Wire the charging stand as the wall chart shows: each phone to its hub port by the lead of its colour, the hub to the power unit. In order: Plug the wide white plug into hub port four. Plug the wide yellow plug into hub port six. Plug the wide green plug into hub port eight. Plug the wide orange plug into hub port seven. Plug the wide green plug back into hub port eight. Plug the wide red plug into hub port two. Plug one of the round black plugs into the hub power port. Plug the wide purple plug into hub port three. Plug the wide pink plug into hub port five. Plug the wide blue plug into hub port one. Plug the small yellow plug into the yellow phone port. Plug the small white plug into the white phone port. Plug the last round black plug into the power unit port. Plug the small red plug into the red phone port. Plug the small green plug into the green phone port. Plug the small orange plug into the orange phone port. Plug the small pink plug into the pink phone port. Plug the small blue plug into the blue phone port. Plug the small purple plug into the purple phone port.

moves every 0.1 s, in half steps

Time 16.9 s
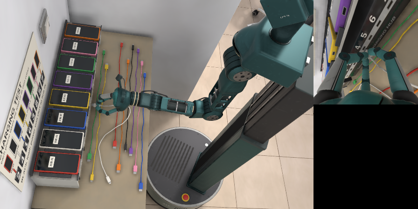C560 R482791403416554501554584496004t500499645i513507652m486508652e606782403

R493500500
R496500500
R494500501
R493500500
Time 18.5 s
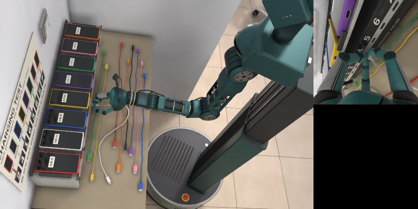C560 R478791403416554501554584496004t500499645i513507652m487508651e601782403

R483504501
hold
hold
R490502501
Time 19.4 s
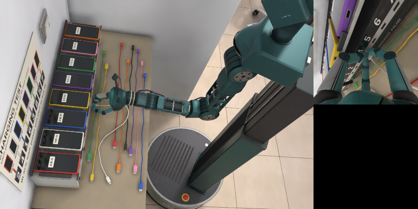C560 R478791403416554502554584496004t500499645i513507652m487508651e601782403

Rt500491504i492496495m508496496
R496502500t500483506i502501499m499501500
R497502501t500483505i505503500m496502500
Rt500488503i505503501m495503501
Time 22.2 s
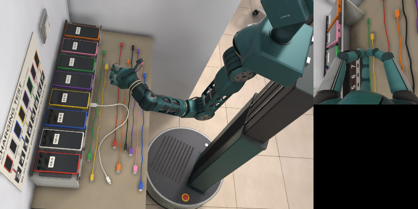C560 R496785442453558566537581455005t500489652i509505652m491505652e594782403

R476538537505552508500
R470548524504542505500
R469548511502530504500
R473540504501520503500
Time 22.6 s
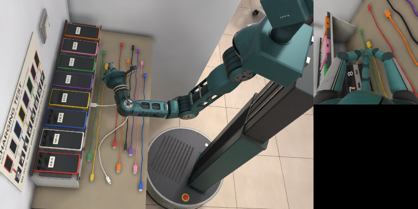C560 R491794449473554580518584449005t500489652i509505652m490505653e575778401

R485536512
R496532524500504500500
R501520520
hold
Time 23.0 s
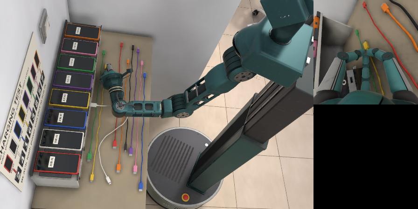C560 R489800452477554581515584448005t500489652i509505652m490505653e570776401

hold
hold
hold
R489512514t500497500i503502500m497502500
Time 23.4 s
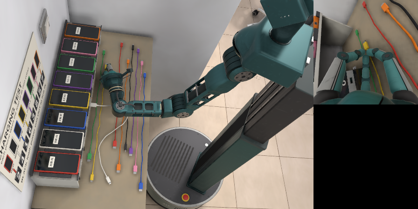C560 R489800452477554581515584448005t500489652i509505652m490505653e571776401

R479522525500504500500t500491500i507504500m493504500
R481522521i508504500m492504500
R492514512500504500500
R498506506
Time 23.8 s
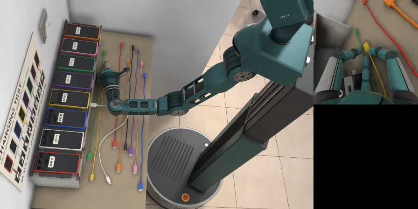C560 R486804456479554582513584448018t500481652i515509652m487508651e565774402

R500504507m494503501
R501504513i503502501m494503502
R501504517m494503502
R501504520m495503502
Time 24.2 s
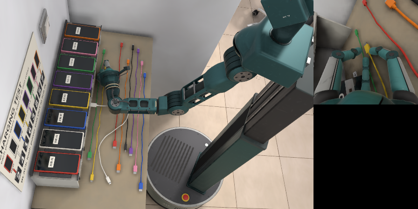C560 R486803458479554582513584448023t500480652i517510652m484510652e565774403

R502504523i502501501
R503506521i502501501m496502501
R502508516i501500500m497502501
R501514510
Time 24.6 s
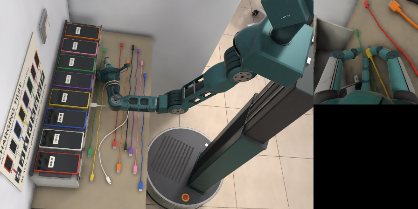C560 R486803461478554581513584448025t500480652i518510652m481511653e565774404

R501518506m498501501
hold
hold
Ri501501501
Rt500504500i497499501m503498501
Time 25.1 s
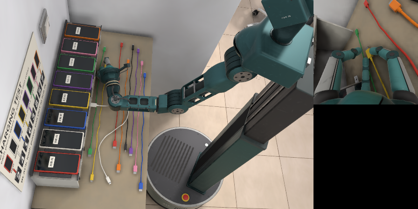C560 R486803461478553582512585448023t500480652i517510652m482510652e565774404

R504518505m503498500
Rt500504500i497498500m504498500
R504518505t500504500i501501500m499500500
R504520505t500503499i496498498m505497498
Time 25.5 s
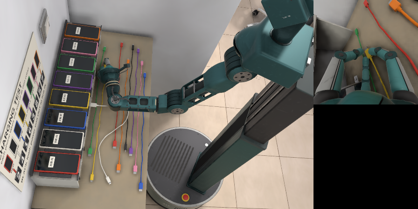C560 R486804461478553582512585448016t500486652i515508652m485509652e565774404

Rt500507497i490494495m511494495
R504522505t500511494i484491491m517490491
Rt500510494i483490490m518490490
hold
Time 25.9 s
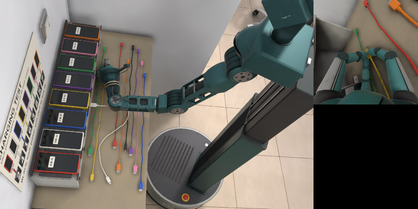C560 R486804461478553582512585448007t500496646i513508651m486508652e564773404

Rt500502499
R504518505
R504512505
R504508505i483490490
R504502505m518490490
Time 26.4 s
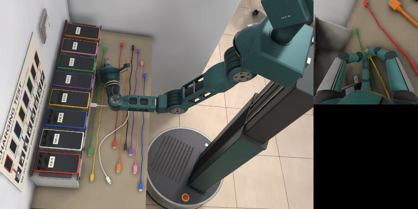C560 R486804461478554581513584448006t500497646i513508651m486508652e565774404

R504498505
R504494505
R503482502
R502466501
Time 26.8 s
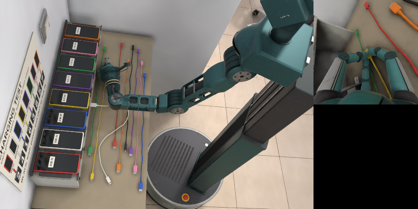C560 R486802462479554581513584448006t500497646i513508651m486508652e566774404

R500466500
R500482500
hold
hold
hold
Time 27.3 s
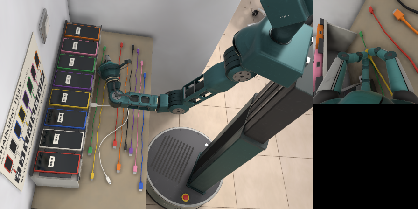C560 R486798462479554582513584448006t500497646i513508651m486508652e566774404

hold
hold
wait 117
R504494505504488505500
R511488509508474510500
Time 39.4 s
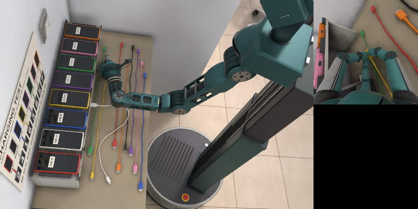C560 R486797463473552581515585450006t500497646i513508651m486508652e568775404

R522478510512462515500
R530468505514454516500
R534466498513450513500
R534470496512452508500
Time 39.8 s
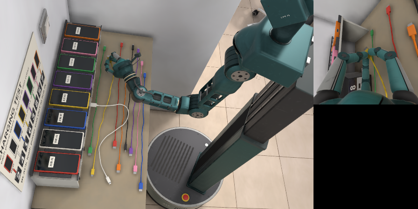C560 R492790463443542571521591463006t500497646i513508651m487508652e590782405

R532474494508456503500
R531474492504458500500
R534476488502460497500
R536480485500462493500
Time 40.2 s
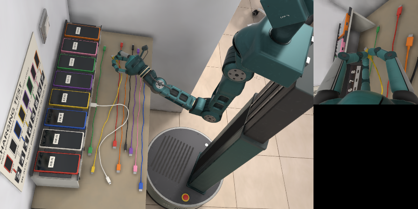C560 R498785461425541552532591474006t500497646i513508651m487508652e607782402

R535480479500464493500
R534480477498466492500
R533482474496468488500
R534484470495468485500
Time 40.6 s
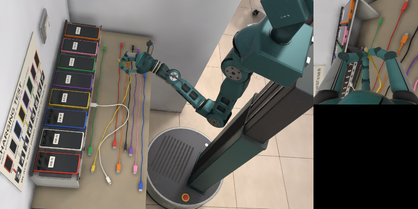C560 R506782455418548532544588481006t500497646i514508652m487508652e613781396

R535486461492466483500
R530488450494464484500
R501500432497458486500
R467512415498454492500i483490490
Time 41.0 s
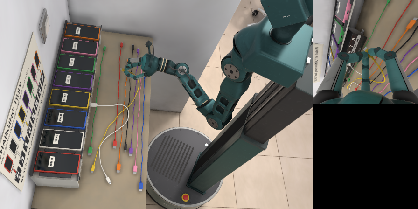C560 R509781442419558507557582493004t500497646i513508652m489506651e613781394

R436522411500460500500
R418530416500468507500
R419534426500478507500t500498501i485491491m511494493
R431534441500488507500t500492505i493496497m503498499
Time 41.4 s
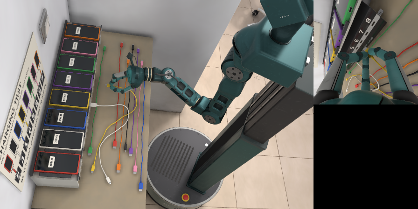C560 R493787425417555490555583505004t500496647i514508652m490506651e608782400

R443530466t500491505i496498498m501500500
R456526491t500497502i490494495m506496497
R474516500t500506496i484491490m513492492
Rt500509495i482490489m515492491
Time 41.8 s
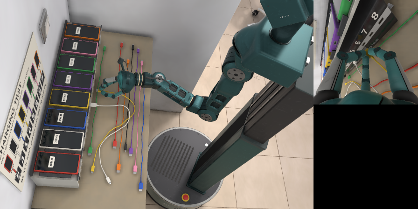C560 R485791422416554489554584505006t500494648i513508652m489506651e603782403

hold
Rt500503499
hold
hold
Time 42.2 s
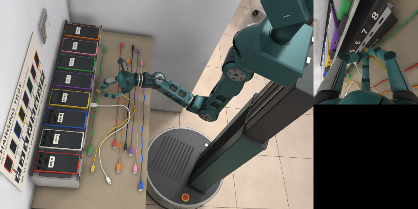C560 R485791422416554489553584505004t500497647i513508653m489506651e603782403

R503506502500508500500t500500499i483490489m514492491
R507514504499520502500t500500499i484491490m513492492
R510518506501530503500t500499500
R513522509502536501500t500501500i483490490
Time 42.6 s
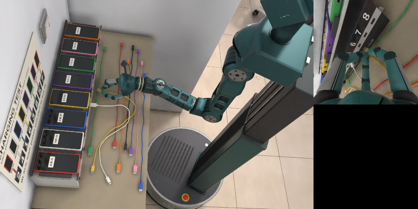C560 R487794424415553503553585497005t500496647i513508653m489506651e607782402

R515522510502538501500i482490489m514492491
R515516510502538501500
R515516510501536498500t500501499
R515514510501534498500i483490489
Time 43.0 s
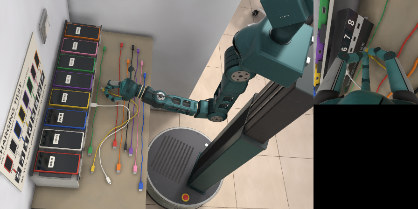C560 R490798426419553526550585483004t500497647i513508653m489506651e612782402

R513512509499528497500
R511510505499524497500
R505514503501516498500i482490489
R502518501
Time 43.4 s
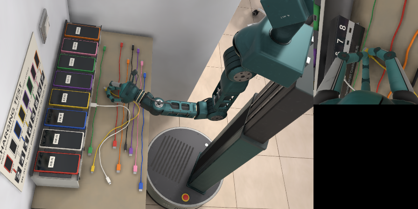C560 R492801428424554538548584476004t500497646i513508653m489506651e611782404

R500520500
R500520500
R500514500
hold
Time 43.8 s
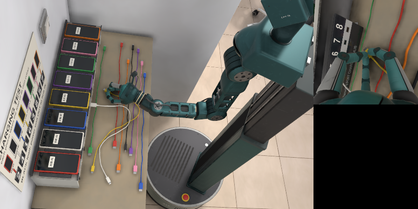C560 R492803428424553538547585477004t500497646i513507652m489507651e610782404

Rm515491491
hold
hold
R503508499t500499501i485491491m513492492
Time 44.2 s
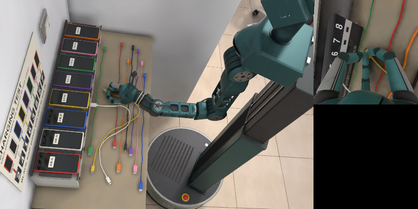C560 R492803428424553538547585477004t500497646i512507652m489507651e610782404

Rt500492503i493496495m505497496
R502506501t500485505i503502499m496502500
R502504501t500484505i506504500m493504501
R503502499498500499500i508504502m493504502
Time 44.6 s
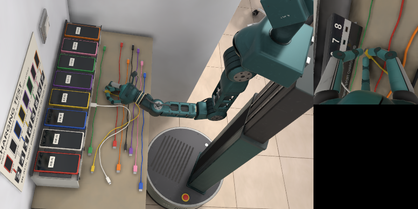C560 R492803428424554538548584476019t500482651i515509651m484509652e610782404

R500500500i508504502m494503502
Ri503502501m498501501
hold
Ri499500500
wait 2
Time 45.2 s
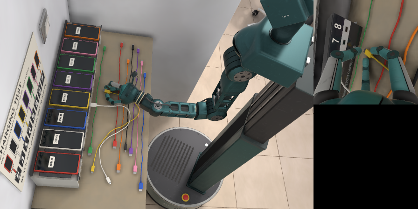C560 R492803428424554537548584476027t500479652i519511653m481511653e610782404

Rm501500500
hold
R500500500500496500500
R498500503500488500500
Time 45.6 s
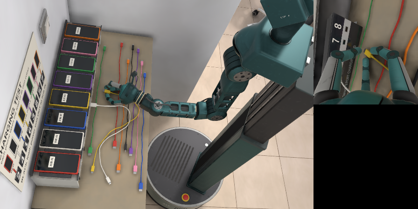C560 R492803428424554537548584476026t500479652i519511653m482511653e611782404

R497500505500482500500
R496498507500480500500
R497502505500482500500
R499506502
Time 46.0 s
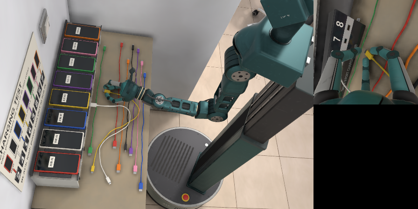C560 R491803429420554526551584483026t500479652i519511653m482511653e612782402

R500508500
R501512498
R501514498
R499514497
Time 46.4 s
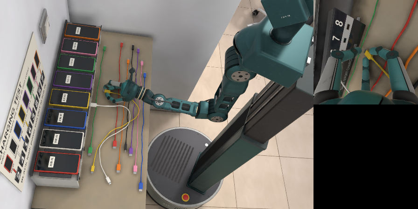C560 R491804429419553526550585484023t500479652i517510652m483510652e612782402

Rm498501500
Ri503502501
Rm497502501
Rt500501500i502501501m498501501
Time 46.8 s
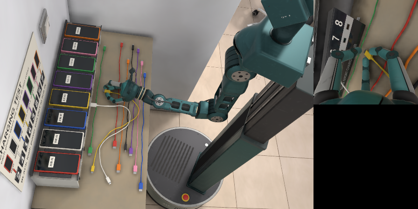C560 R491804429419553526550585484022t500479652i516509651m484509651e612782402

Rt500504500i498499501m502499501
R498514499
R498516499t500504500i502501501m500500501
Rt500504500m497502501
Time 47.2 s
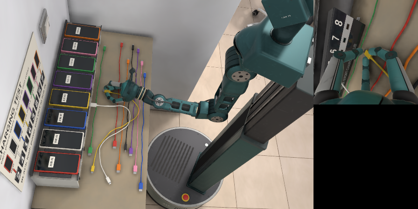C560 R492804429419553526550585484017t500484652i515509652m485509652e612782402

R498516499t500501500i501500500m500500501
R498518499t500503498i495497498m505497498
Rt500507496i489494495m511494495
Rt500512493i484490491m517490490
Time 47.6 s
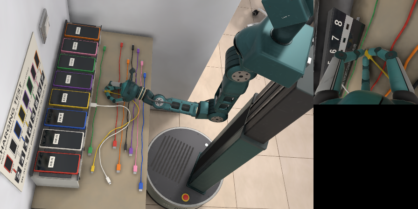C560 R492804429419553526550585484012t500489650i514508651m486508651e612782402

Rt500509495
Rm516491491
R498512496t500501500
R498508496t500500501
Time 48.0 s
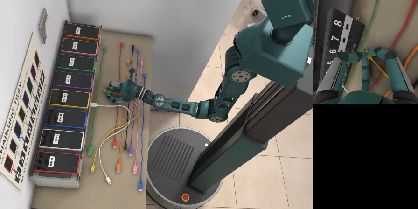C560 R492804429419553526551585484007t500496646i513508651m487508651e612782402

R498502496
R498498496
R498492496
R498486499
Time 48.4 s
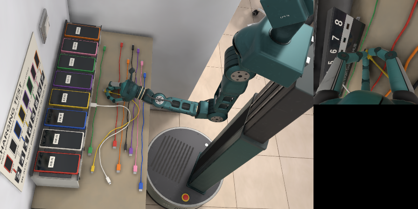C560 R491803428420554525552584484007t500496647i513508651m486508651e612782402

R500474500
R502462501
R500470500
R500486500
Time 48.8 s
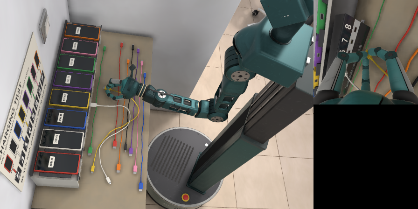C560 R491798428420554525551584484007t500496647i513508651m486508651e612782402

hold
R500500500
hold
hold
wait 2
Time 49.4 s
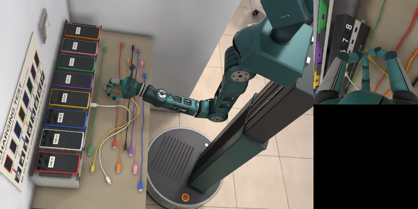C560 R491797428420554525551584484007t500496647i513508651m486508651e612782402

hold
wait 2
R500496500502498501500
R508470498503494507500
R514446497503490514500
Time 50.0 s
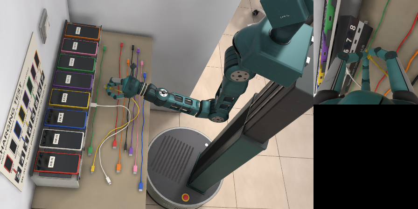C560 R492793428417551524549586486007t500496647i513508651m486508651e613782402

R510436492505486515500
R502442489504482512500
R494464487504480505500
R490488486500482496500
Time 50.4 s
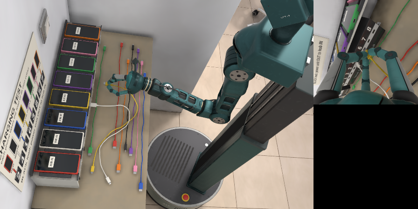C560 R492784425412545514544589495007t500496647i513508651m486508651e615781400

R486506484498486489500
R485518486497492486500
R483526489498494489500
R482528491498496492500
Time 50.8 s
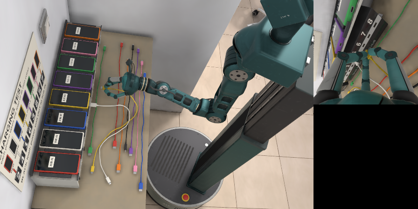C560 R489788423415552508552585496007t500496647i513508651m486508651e611782401

R477526495
R474522500501500498500
R483514501
hold
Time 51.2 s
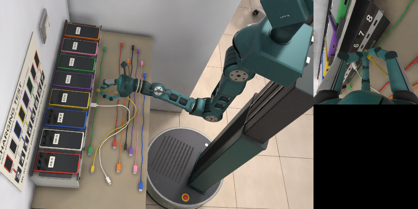C560 R485792422416553508553584497007t500496647i513508651m486508651e607782402

R500500500
hold
hold
hold
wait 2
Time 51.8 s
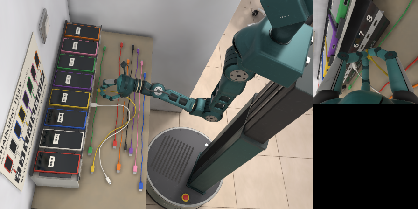C560 R485792422416553508553585497007t500496647i513508651m486508651e607782402

R493498500
R486498500
R484498502
R487500501
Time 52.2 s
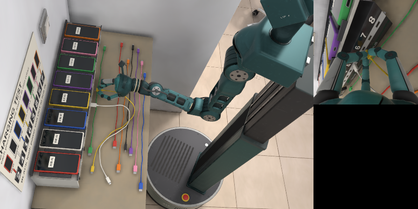C560 R482791422416553508553585497007t500496647i513508651m486508651e605782403

R493500500
R494500498
R493500500
R493500500
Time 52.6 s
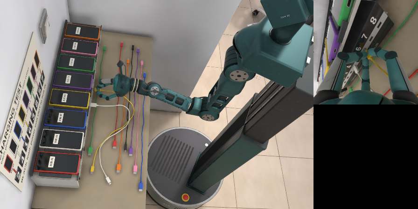C560 R481791422416554508553584497007t500496647i513508651m486508651e603782403

R494498501
R494500501
R494500501
hold
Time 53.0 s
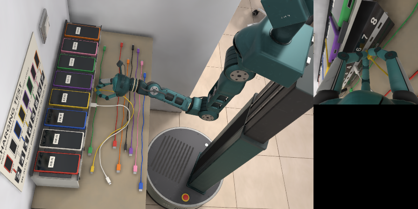C560 R481791422416554508553584497007t500496647i513508651m486508651e603782403

R496500500
hold
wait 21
R494500501
R493500500
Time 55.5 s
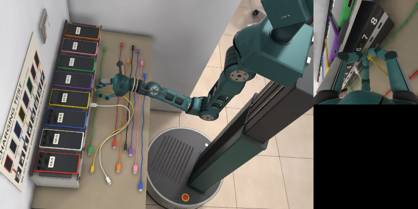C560 R481791423416554508553584497007t500496647i513508651m486508651e603782403

R490500501
R488500500
R487502499
R484502499
